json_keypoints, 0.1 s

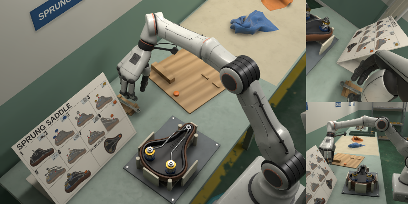R 692 72 102, -1 1 -100, -2 100 1, 34, tips 21 39 176, 34 94 178, 9 95 178, -14 57 93, -30 55 84. Base. Camera -53 742 1256, 44 -45 -77, -72 -70 -1
{"arm": {"points": [694.0, 71.1, 221.8, 693.0, 44.6, 101.7, 691.7, 98.9, 102.0], "thumb": [21.5, 39.0, 176.5], "index": [33.8, 94.2, 178.0], "middle": [8.7, 94.8, 177.6], "ring": [-14.0, 57.4, 93.1], "little": [-30.0, 55.4, 84.4]}, "base": [0.0, 0.0, 0.000]}

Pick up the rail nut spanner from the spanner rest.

{"arm": {"points": [721.9, 93.0, 216.7, 723.9, 65.3, 96.8, 717.8, 120.1, 96.7], "thumb": [21.4, 38.4, 176.5], "index": [33.8, 94.8, 178.1], "middle": [8.7, 95.3, 177.6], "ring": [-14.2, 57.8, 93.7], "little": [-30.2, 55.4, 85.1]}}
